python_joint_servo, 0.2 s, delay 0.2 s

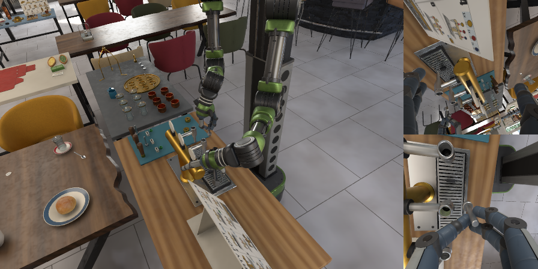R joints -52 12 101 -24 -93 -138, 389 127 248, -16 -5 -99, -98 -6 17, 0, tips 0 -7 146, 12 11 147, -12 4 145. L joints 34 22 84 65 -91 133, 584 360 293, 7 -54 -84, 83 -44 35, 126, tips 0 75 146, 12 -74 147, -12 -74 147. Torso joints 755. Base. Camera 893 893 1003, -39 -65 -66, -82 57 -8
right.servo_j([-0.910, 0.215, 1.766, -0.412, -1.626, -2.405])
right.gripper.move(0.000)
right.move_thumb(0.000, -0.007, 0.146)
right.move_index(0.012, 0.011, 0.147)
right.move_middle(-0.012, 0.004, 0.145)
left.servo_j([0.594, 0.382, 1.457, 1.126, -1.588, 2.326])
left.gripper.move(0.126)
left.move_thumb(0.000, 0.075, 0.146)
left.move_index(0.012, -0.074, 0.147)
left.move_middle(-0.012, -0.074, 0.147)
torso.move(0.755)
base.move(0.000, 0.000, 0.000)

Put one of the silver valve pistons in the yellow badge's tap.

right.servo_j([-0.950, 0.517, 1.379, -0.372, -1.516, -2.467])
right.move_thumb(0.000, -0.003, 0.145)
right.move_index(0.012, 0.003, 0.144)
right.move_middle(-0.012, 0.003, 0.145)
left.servo_j([0.594, 0.381, 1.459, 1.127, -1.588, 2.327])
left.move_thumb(0.000, 0.075, 0.145)
